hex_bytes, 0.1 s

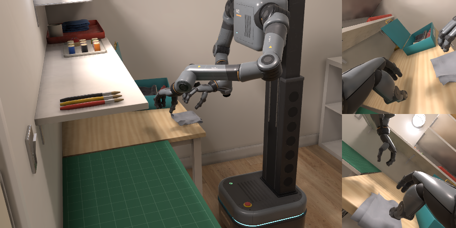R 68 716 1883, -59 79 -20, -74 -62 -27, 55, tips 17 11 123, 27 82 124, 6 83 125, -16 83 121. L -58 663 1706, -18 97 18, 69 26 -68, 40, tips 17 -18 124, 26 -75 125, 6 -75 124, -15 -76 121. Base. Camera 1581, -2 38 93, 100 6 0

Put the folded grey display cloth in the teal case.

8057B17D476C819802662800800800800800800800800800800800800800800800800800800945800800800800800800800800800800800800800800800
